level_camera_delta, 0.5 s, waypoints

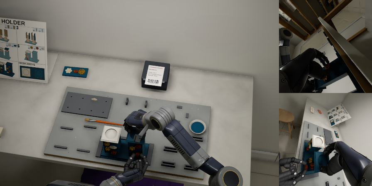R -40 1435 840, 0 100 0, -76 0 64, 41, tips 15 19 124, 24 75 125, 6 75 125, -10 40 66, -21 39 59. L -34 1535 787, 19 1 98, -98 1 19, 15, tips 15 -31 125, 24 -61 125, 6 -61 125, -9 -40 59, -20 -38 54. Base. Camera 1621, -1 81 58, 100 2 0

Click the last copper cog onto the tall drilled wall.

R501510499499500500504t503498501i500500500m500501501r500500500l500500500 L499501503501499500485t501490498i499506498m500504498r500500500l501500500 B500500500
